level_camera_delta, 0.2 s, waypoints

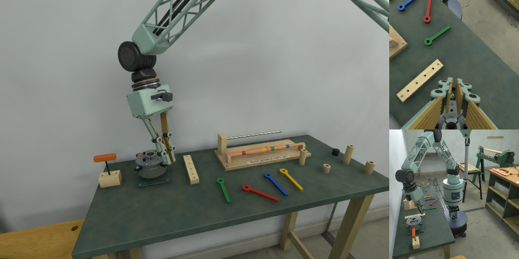R -108 346 560, 20 97 -16, -63 0 -78, 8. Base. Camera 1325, -2 40 92, 100 4 0

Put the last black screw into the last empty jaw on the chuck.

R484485512492501490499 B500500500
